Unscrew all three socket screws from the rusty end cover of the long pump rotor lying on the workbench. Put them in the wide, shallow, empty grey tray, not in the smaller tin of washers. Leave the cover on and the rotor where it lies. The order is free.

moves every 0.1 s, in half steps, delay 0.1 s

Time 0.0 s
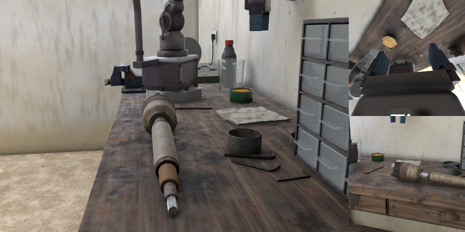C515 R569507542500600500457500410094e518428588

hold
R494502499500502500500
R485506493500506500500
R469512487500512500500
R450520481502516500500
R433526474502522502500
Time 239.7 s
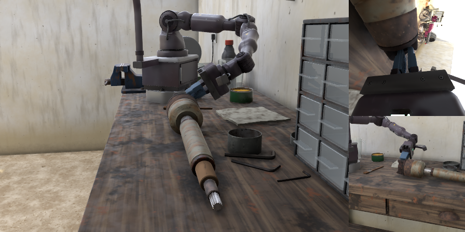C515 R508554503413550497451414489009e564504574

R500500500501502486510
R502500500503504466508
R502500500506506437500e479398466
R502500500506508413500
R500500502507508403500
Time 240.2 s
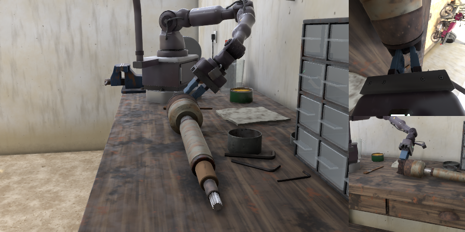C515 R508554504436577502423437489017e561491570

R500500500505508407500
R502498498503506427500e405420449
R502498498502502454500
R500502500502500478500
hold
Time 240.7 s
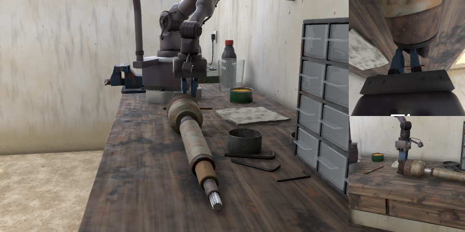C515 R508554503499600508400499492017e537462554

hold
R500504502500498520483
R500504502498496544500
R498506502497494575500
R496504500493492601500e619638573
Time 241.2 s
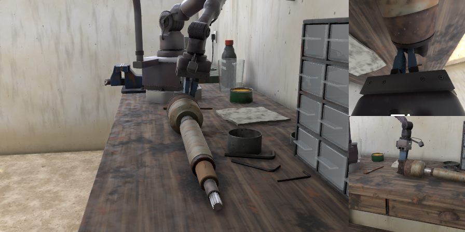C515 R508554503468595506406469490009e549470561

R498504500492490613500e604680579
R500502500492490607500e558682565
R500502500494494567500
R500502500498498524500
hold
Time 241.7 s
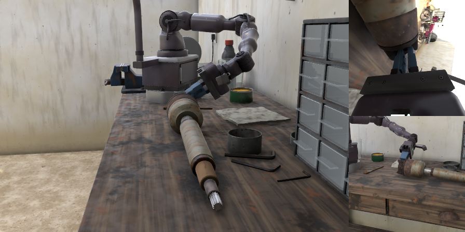C515 R508554504413550497451414489009e564504575

hold
R500502500503502486510
R500500500503504466508
R500500500504506437500
R502498500506508413500
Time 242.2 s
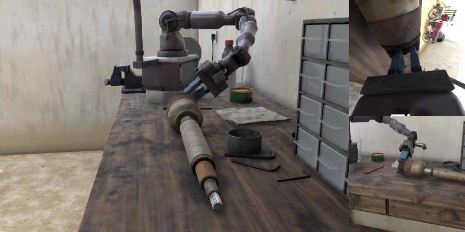C515 R508554504430571501429430489017e561490570

R502500500507508403500e413352434
R502500500505508407500e393380434
R502498498503506427500e405420449
R502498498502502454500
R500500500502500478500
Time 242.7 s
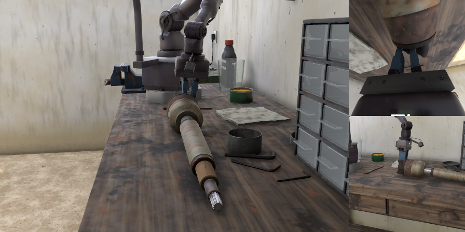C515 R509554503493599508401494492017e541464557

hold
hold
R500504502500498520483
R498504502498496544500
R498504502497494575500
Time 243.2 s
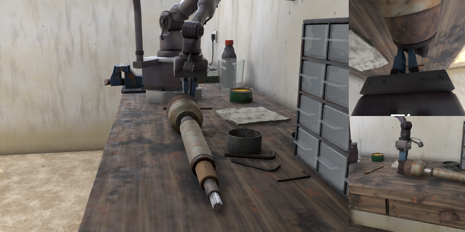C515 R509554504489599508401489491009e539463556

R496504500493492601500e617636571
R498504500492490611500e602678577
R498502500492492605500e558680563
R500502500496494565500
R500502500500498522500
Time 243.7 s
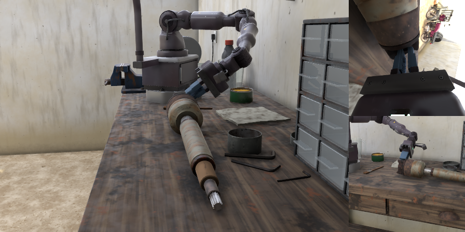C515 R509554504414551497450414489009e564503574

hold
R498502500500500500500
hold
hold
R500500500503502486510
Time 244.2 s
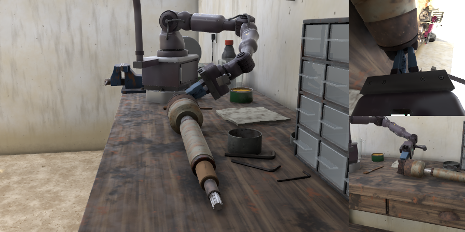C515 R508554504413550497451414489009e564504574

R500500500503504466508
R500502500504506437500
R500498500506508413500e447356445
R500498500507508403500e411352434
R502500500507508407500e389376432
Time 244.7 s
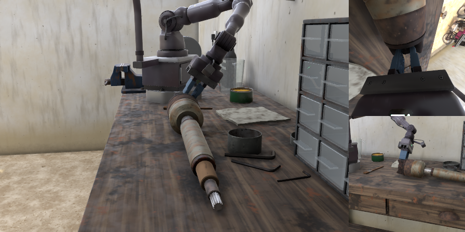C515 R508554504460592505408461490017e552474563

R502498498503506427500e403420447
R502498498502504454500e433458468
R500502500502502478500
hold
hold
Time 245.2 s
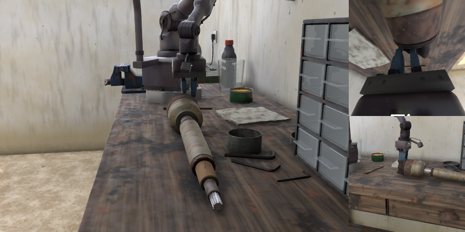C515 R509554503499600508400500493017e536462554

R500504502500498520483
R498504502498496544500
R498504502497492575500
R496502500493492601500e621638573
R498502500492490613500e606680579
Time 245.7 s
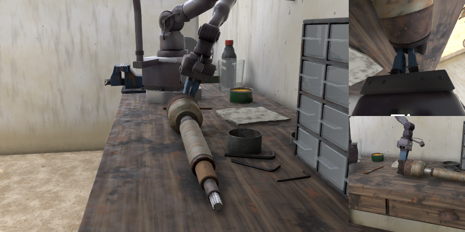C515 R508554504449586504414450489010e556479565

R498500500492490607500e560680565
R500500500494494567500
R502500500498498524500
R500500500
hold
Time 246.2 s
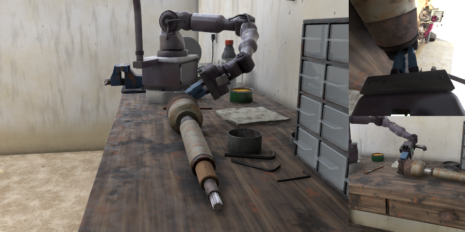C515 R508554504413550497451414489010e564503574

R500500500502500498510
R500500500503502486507
R502500500503504468500
R502498500504506437500
R502498500506506413500e447354447
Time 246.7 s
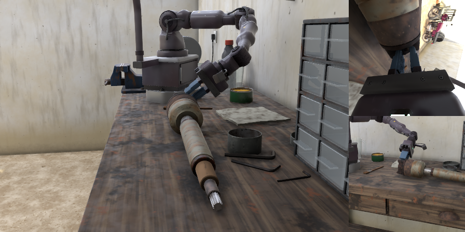C515 R508554504430571501429430489017e561490570

R500500500507508403500e411352434
R500500500507508407500e389376432
R502498498503506427500e403420449
R502500498502504452500
R500502500502502478500
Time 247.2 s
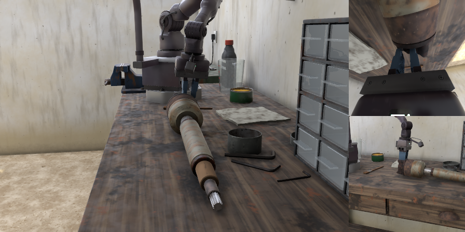C515 R509554503493599508401494492017e541464556

R500502500499500494500
hold
hold
R498504502500498522484
R498504502500496546500
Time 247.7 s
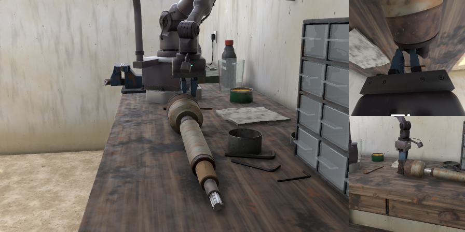C515 R509554503498600508400498492017e536461554

R498504502497494575500
R496504500493492601500e621636571
R498502500492490613500e604678577
R500502500494490607500e560680565
R500500500496494567500e521614536
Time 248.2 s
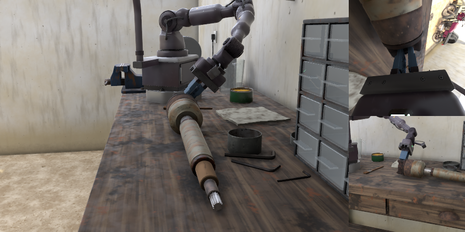C515 R508554504424565500435425489010e561489570

hold
hold
hold
R502500500503500488510
R502500500503502468507
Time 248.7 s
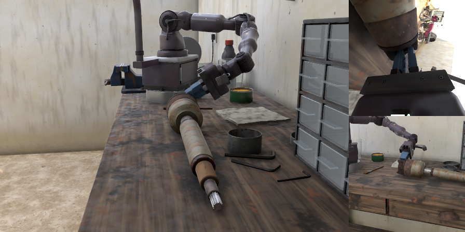C515 R508554504414551497449414489010e564503574

R502500500506506437500
R502498500508508413500
R500500500507510403500e411352434
R500500500505508407500e389380434
R502498498503506427500e403420449
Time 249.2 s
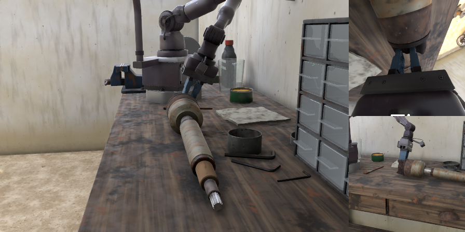C515 R508554504469595506405469490017e552473562

R502498498502504454500
R500502500502500478500
hold
R500502500500500500500
hold
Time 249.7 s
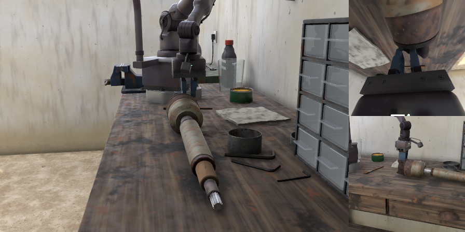C515 R509554503499600508400500492017e536461554

R500502502500500504484
R500504502500498520500
R498504502498496542500
R498506502497494575500
R496504502495492601500e621638571
R498504502494490611500e603678575
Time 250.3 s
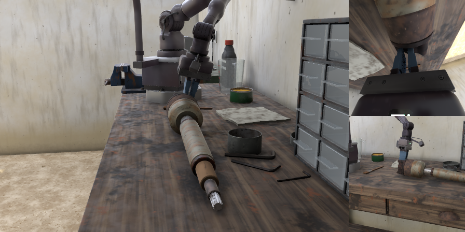C515 R508554503467594505406468490009e549470561

R498502500494490605500e560678563
R500502500496494565500
R500502500498498522500
R498502500500500504500
hold
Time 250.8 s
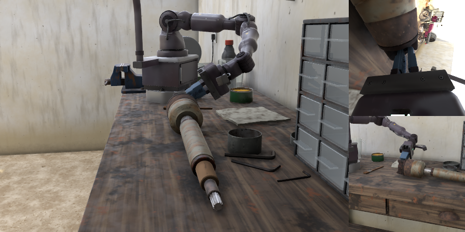C515 R508554503413550497451414489009e564503574

R500502500502500498510
R500500500503502486508
R500498500503504468500
R502498500504506437500
R502500500508508411500
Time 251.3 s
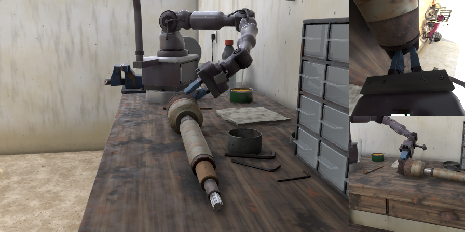C515 R508554503420560499441420489017e563497572

R500500500507508403500e409352434
R500500500505508407500e392380436
R502500500503506429500
R502498498502502454500
R500500500502500476500
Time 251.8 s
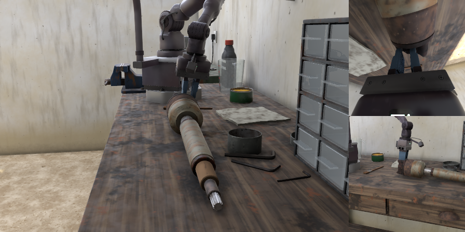C515 R509554504492599508401493492017e537462555

hold
hold
R500504502500498520483
R500504502498496544500
R498504502497494577500
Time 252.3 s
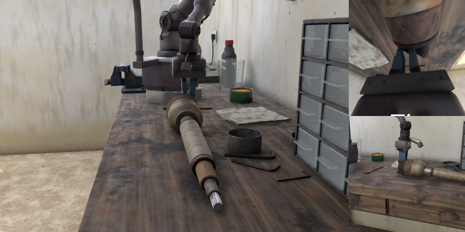C515 R508554503494600508401494492010e538462555

R496504500493492601500e625638571
R498504500492490611500e608680576
R498502500494490607500
R500502500496494567500
R500502500498498522500
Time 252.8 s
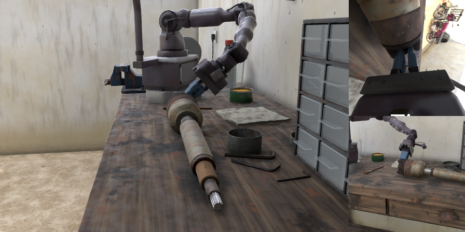C515 R508554504419558498443419489009e563498573

hold
hold
R500500500503502486510
R500500500505504465508
R500498500506506437500
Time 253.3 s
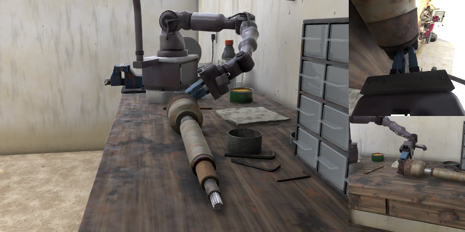C515 R508554504418557499444418489019e563496572

R502498500506506413500
R502500500507508403500e412354436
R502500500507508407500
R502500498503506429500
R500500498502504454500
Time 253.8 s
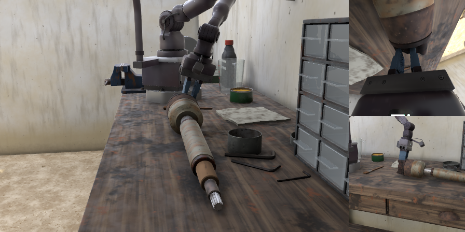C515 R509554504477597507403478491017e545467558

R500500500502502476500
hold
hold
hold
R498504502500498520483
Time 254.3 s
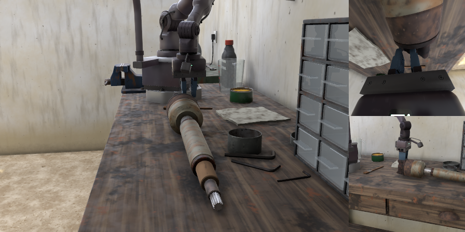C515 R509554503500600508400500492017e535461554

R498504502498496544500
R498504502497494577500e609584554
R496504502493492601500e627638572
R498504502492490611500e606676577
R498502500494490607500e562680563
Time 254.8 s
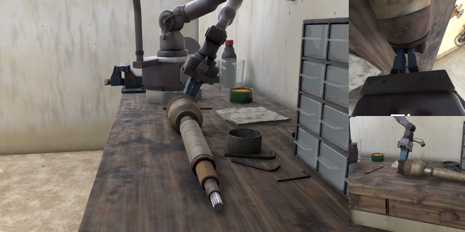C515 R508554503449586503414449490009e556478565

R500502500496494567500
R500502500500498522500
hold
hold
R500500500503500486510
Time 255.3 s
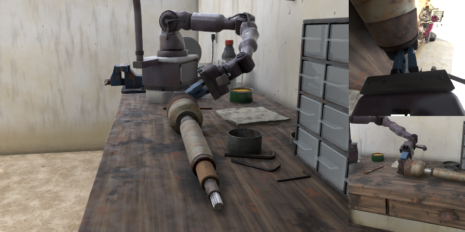C515 R508554503413550497451414489009e564502574

R500500500503502466508
R500500500506506437500
R502498502508508413500
R502500502507508403500e409354434
R500500500505508407500e387382434
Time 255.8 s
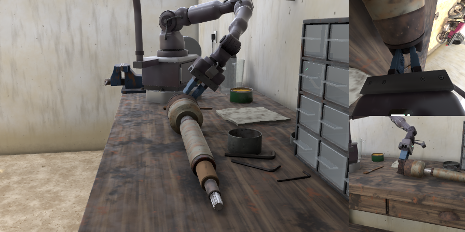C515 R508554504444583503417445489017e557480566

R502498498503506429500
R502498498502504454500
R500500500502502476500
hold
hold
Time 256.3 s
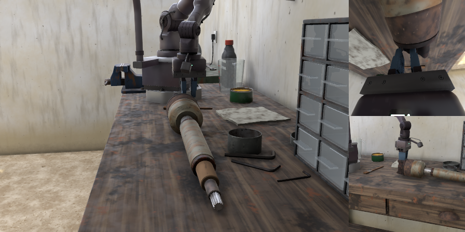C515 R509554504499600508400500493017e535460554

R500502500
R500502500500500504483
R498504500500498520500
R498504500498496542500
R498506502497494575500
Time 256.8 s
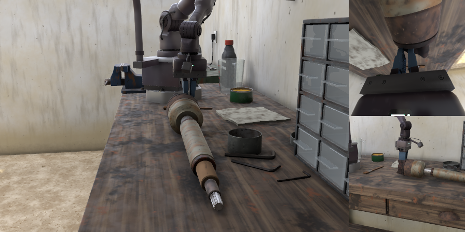C515 R509554504493599508401494492009e538462555

R496504500495492601500e625638571
R498504500492490611500e608680576
R498502500494490605500
R500502500496494567500
hold
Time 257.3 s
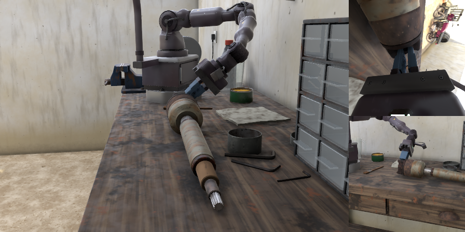C515 R508554504415553498448415489009e564502574

hold
R500502500502500500500
R500502500502500498510
R500502500503502486508
R500500500503504468500
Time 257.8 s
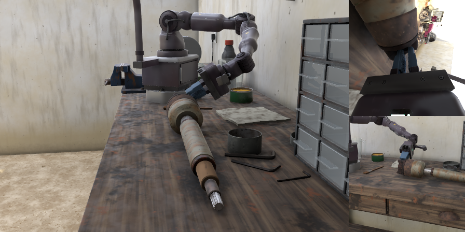C515 R508554504414552497449415489019e563500573

R500498500504504437500
R502498500506506413500e443354447
R502500500507508403500e407354434
R500500500507508407500e385378432
R502498500505506427500e399420449
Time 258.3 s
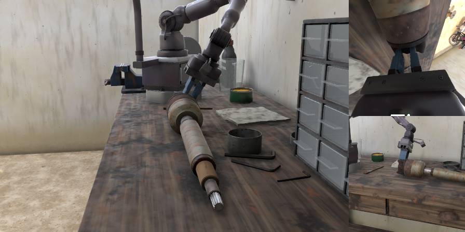C515 R508554504460592505409461490017e551472562

R502498498502504454500
R500500500502502478500
R500502500501500492500
hold
hold
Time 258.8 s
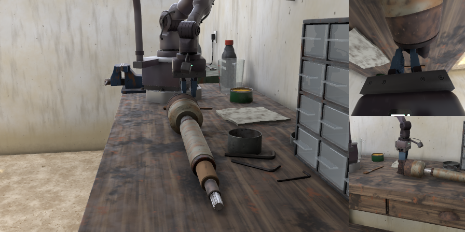C515 R509554503500600508400500492017e535460554

R498504500500498522483
R496504502498496546500
R498504502495494575500
R496502502493492601500e625634571
R498502502492490613500e610678576
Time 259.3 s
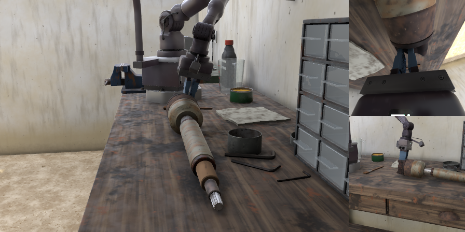C515 R508554503467594506406468490009e548469560

R498500500494490607500e564680564
R500500500496494567500
R500500500498498522500
R500500500
hold
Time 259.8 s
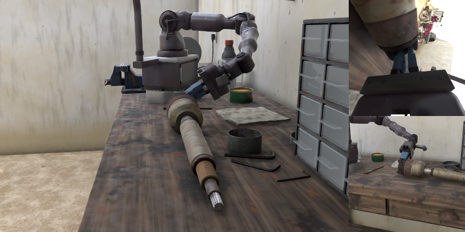C515 R508554503413550497451414489009e563502574

R500500500500500498510
R500500500501502486508
R502500500503502468500
R502500500506506439500
R502498500508508413500
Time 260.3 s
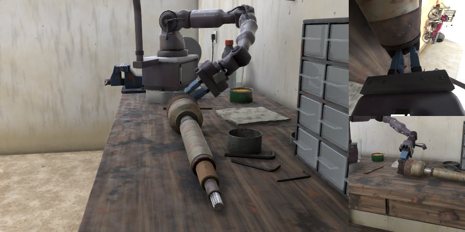C515 R509554504424565499436424488017e563496572

R500500502507508403500e407352434
R500500500505508405500e388380436
R502498498503506427500e399422449
R502498498502504454500
R500500500502502478500
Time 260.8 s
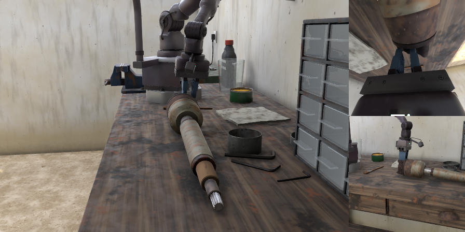C515 R509554503496600508400497492017e536461555

hold
hold
hold
hold
R498504502500498520483
R498504502498496544500
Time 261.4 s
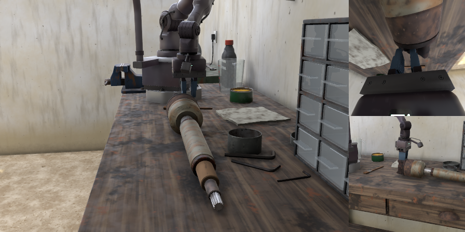C515 R508554503497600508400497492017e535460554

R500504502497494573500
R496502500493492599500e625634569
R498502500492490611500e610676576
R500502500494490605500e564680564
R502500500496494567500e523614536
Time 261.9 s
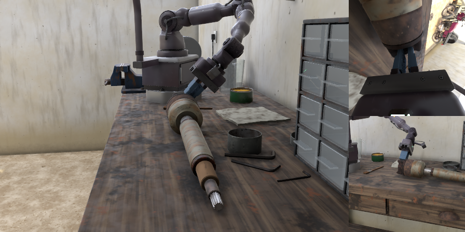C515 R508554504424565500435425489009e560487569

hold
hold
R500500500501500486510
R502500500503502466508
R502500500506506437500
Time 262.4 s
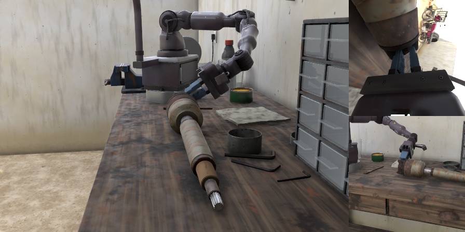C515 R508554504420560498440421489017e563496572

R502498500508508413500
R500500502507508403500e406352434
R500500500505508407500e385380434
R502498498503506427500e399422449
R502498498504504453500
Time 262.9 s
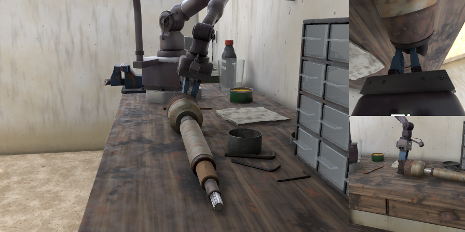C515 R508554503483598507402484491017e544466558

R500502500502502478500
hold
R500502500
hold
R500502500500498504483
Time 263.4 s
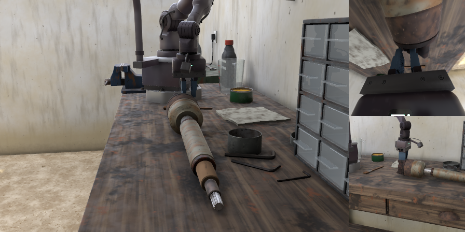C515 R509554503499600508400500493017e535460554

R500504502500498520500
R498504502498496542500
R496504502497494573500
R496502502495492601500
R498502502494490613500e612676576
